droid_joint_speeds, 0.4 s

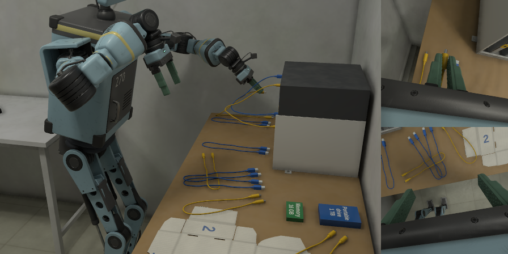R joints 107 67 -61 131 -86 104 -118, 372 -299 1215, 39 0 -92, 0 -100 0, 110. L joints 74 61 -69 102 44 -55 49, 595 357 1004, 71 -1 -71, -1 -100 1, 10. Torso joints 501. Base. Camera 750 -1577 1632, -22 89 -39, 97 24 -2

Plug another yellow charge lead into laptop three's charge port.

[0.00, 0.00, 0.00, 0.00, 0.00, 0.00, 0.00, 0.00, 0.11, -0.43, 0.02, 0.08, -0.20, -0.46, 0.27, 1.00, 0.001, 0.000, 0.000, 0.000]
